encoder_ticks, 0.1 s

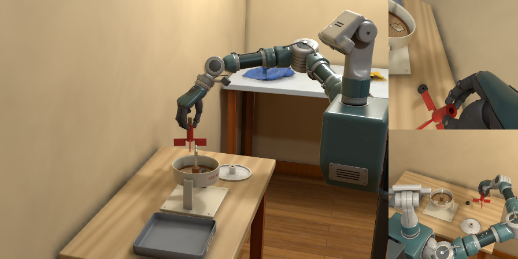R joints 115 46 -119 83 128 -49 -34, 620 -157 156, 1 0 -100, 55 84 1, 15, tips 16 32 124, 24 62 125, 7 63 125, -10 42 56, -22 42 51. Torso joints 572. Base. Camera -152 1510 826, 39 -85 -35, -91 -41 0
3360,2573,691,2992,3509,1486,1659,15,16,32,124,24,62,125,7,63,125,-10,42,56,-22,42,51,572,0,0,2048

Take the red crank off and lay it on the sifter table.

3291,2588,711,2927,3512,1496,1594,0,17,51,117,22,54,122,6,54,121,-11,42,56,-21,41,51,572,0,0,2048
